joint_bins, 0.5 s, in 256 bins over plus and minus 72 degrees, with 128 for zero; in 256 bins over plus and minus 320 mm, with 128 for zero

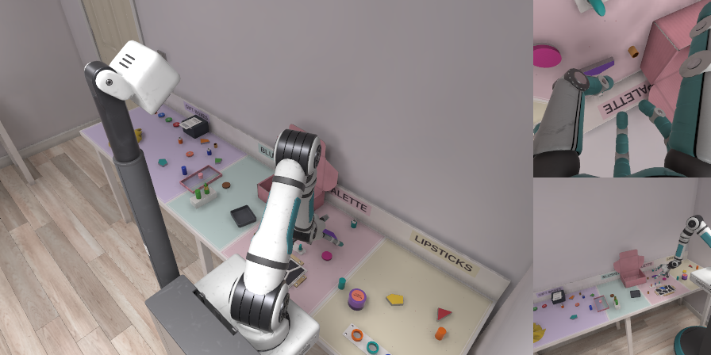R joints -24 42 128 0 -38 3, 569 231 127, 67 31 -68, 63 23 74, 48, tips 0 -32 146, 111 -36 131, 19 26 146, -19 26 146, -113 -36 129. Torso joints 806. Base. Camera -236 -354 1213, 52 56 -65, 71 -70 -2

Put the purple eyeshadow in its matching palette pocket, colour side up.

133 136 84 127 212 154 78 128 128 128 128 128 128 128 128 128 128 128 128 128 128 128 128 128 128 128
